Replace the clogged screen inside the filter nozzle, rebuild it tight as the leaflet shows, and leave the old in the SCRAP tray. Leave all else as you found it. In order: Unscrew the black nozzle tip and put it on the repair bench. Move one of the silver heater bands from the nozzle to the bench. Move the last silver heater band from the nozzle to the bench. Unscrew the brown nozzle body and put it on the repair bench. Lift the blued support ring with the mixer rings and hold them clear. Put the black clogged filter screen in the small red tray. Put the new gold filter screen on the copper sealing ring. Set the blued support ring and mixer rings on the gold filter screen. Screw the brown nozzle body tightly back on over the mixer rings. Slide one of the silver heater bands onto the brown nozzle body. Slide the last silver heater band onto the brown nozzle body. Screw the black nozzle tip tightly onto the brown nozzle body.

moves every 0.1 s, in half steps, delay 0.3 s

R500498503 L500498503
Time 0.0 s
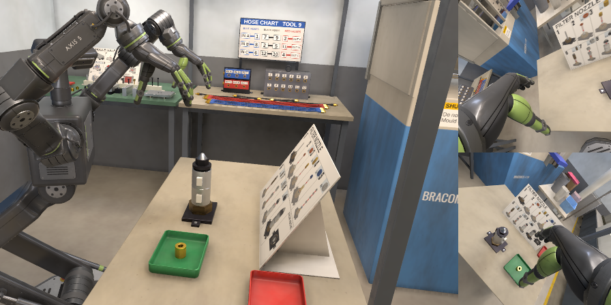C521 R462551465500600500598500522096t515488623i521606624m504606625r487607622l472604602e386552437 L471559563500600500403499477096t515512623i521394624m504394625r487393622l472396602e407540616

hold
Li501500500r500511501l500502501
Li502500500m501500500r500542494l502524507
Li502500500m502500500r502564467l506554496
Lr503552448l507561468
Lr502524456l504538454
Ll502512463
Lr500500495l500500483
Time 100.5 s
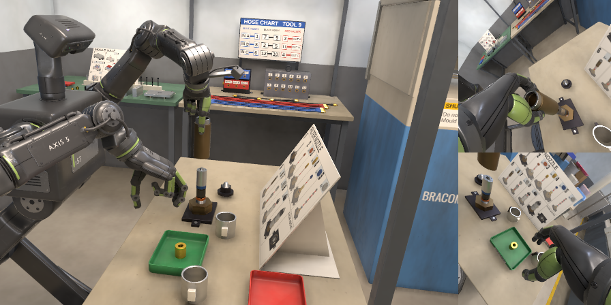C521 R465601429500600500596500528069t515505624i524588625m507589625r490540566l479539560e397571364 L484576499500600500492500400040t515481624i524427625m507427625r490457556l478458551e442519540

L488520541500584500500
L488520541500584500500
L488520541500582500500
L488520541500582500500
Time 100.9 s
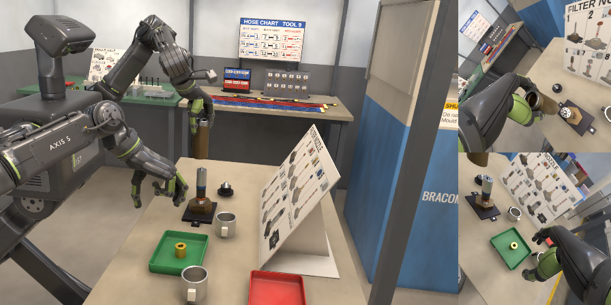C521 R465601430500600500596500528069t515505624i524588625m507589625r490540566l479539560e397571364 L483581507500600500437500422040t515481624i524427625m507427625r490457556l478458551e440518561

L488520541500582500500
L488520541500582500500
L488524539498582500500e474580614
L488534539498580500500e469586602
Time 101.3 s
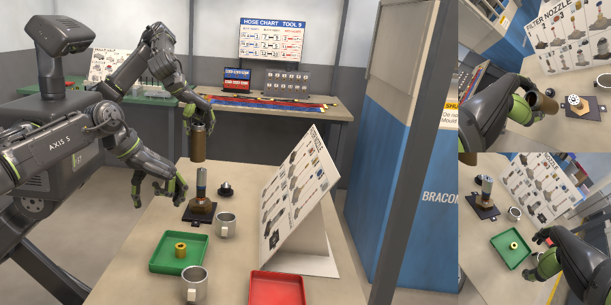C521 R465601430500600500596500528069t515505624i524588625m507589625r490540566l479539560e397571364 L480587516500600500404500473040t515481624i524427625m507427625r490457556l478458551e439528587

L490556537500576500500e473592588
L492576530500564500500e479588567
L493592520500544500500e490572543
L495590510500524500500e501554522
